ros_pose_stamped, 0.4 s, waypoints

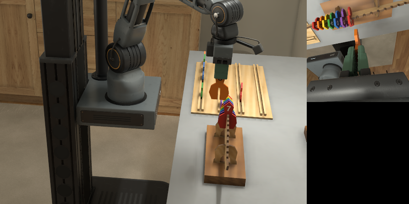R 388 -304 287, 0 0 -100, -7 -100 0, 6. Base. Camera 299 -1675 888, -7 89 -46, 100 9 2
pose: {position: {x: 0.3880, y: -0.3038, z: 0.2873}, orientation: {x: -0.999, y: 0.033, z: 0.001, w: 0.002}}
gripper: {position: 0.0058}
base: {forward: 0.0000, left: 0.0000, turn_left: 0.000}

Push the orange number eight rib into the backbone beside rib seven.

pose: {position: {x: 0.3879, y: -0.3097, z: 0.2850}, orientation: {x: -1.000, y: 0.021, z: 0.002, w: -0.001}}
gripper: {position: 0.0000}
